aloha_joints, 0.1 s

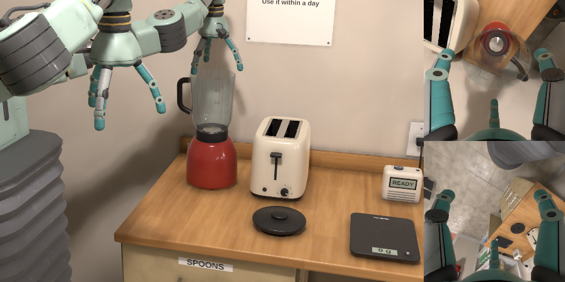R joints 114 12 -76 100 -110 131 137, 383 5 441, 0 0 -100, 0 100 0, 142, tips 0 -82 147, 71 41 147, -71 41 147. L joints 103 28 67 54 38 136 104, 403 682 383, 0 5 -100, -50 -87 -4, 142, tips 0 82 146, 71 -41 147, -71 -41 147. Torso joints 420. Camera 792 -920 753, -22 91 -35, 97 24 1
[1.800, 0.481, 1.176, 0.949, 0.671, 2.379, 1.823, 1.00, 0.000, 0.082, 0.146, 0.071, -0.041, 0.147, -0.071, -0.041, 0.147, 1.991, 0.213, -1.321, 1.741, -1.922, 2.278, 2.383, 1.00, 0.000, -0.082, 0.147, 0.071, 0.041, 0.147, -0.071, 0.041, 0.147, 0.420]

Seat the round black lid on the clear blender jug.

[1.860, 0.495, 1.159, 0.885, 0.616, 2.413, 1.831, 1.00, 0.000, 0.082, 0.146, 0.070, -0.041, 0.147, -0.070, -0.041, 0.147, 1.991, 0.213, -1.322, 1.741, -1.923, 2.278, 2.383, 1.00, 0.000, -0.082, 0.147, 0.071, 0.041, 0.147, -0.071, 0.041, 0.147, 0.420]
